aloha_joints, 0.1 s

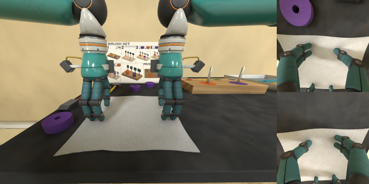R joints 98 51 -70 113 85 -90 -97, 431 -77 20, -1 0 -100, -100 -2 1, 59, tips 0 -39 146, 12 38 147, -12 38 147. L joints 99 56 -72 116 -93 88 81, 428 105 20, -1 1 -100, 100 -1 -1, 59, tips 0 39 146, 12 -37 147, -12 -38 147. Torso joints 406. Base. Head 0 20. Camera 192 0 155, 94 0 -34, 0 -100 0
[1.722, 0.974, -1.264, 2.029, -1.628, 1.529, 1.421, 0.47, 0.000, 0.039, 0.146, 0.012, -0.037, 0.147, -0.012, -0.038, 0.147, 1.708, 0.884, -1.223, 1.978, 1.492, -1.567, -1.695, 0.47, 0.000, -0.039, 0.146, 0.012, 0.038, 0.147, -0.012, 0.038, 0.147, 0.406, 0.000, 0.000, 0.000, 0.001, 0.350]

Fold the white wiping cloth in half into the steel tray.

[1.720, 0.974, -1.265, 2.028, -1.630, 1.528, 1.421, 0.47, 0.000, 0.039, 0.146, 0.012, -0.038, 0.146, -0.012, -0.038, 0.147, 1.704, 0.883, -1.225, 1.977, 1.488, -1.564, -1.695, 0.47, 0.000, -0.039, 0.146, 0.012, 0.038, 0.147, -0.012, 0.038, 0.146, 0.406, 0.000, 0.000, 0.000, 0.001, 0.350]
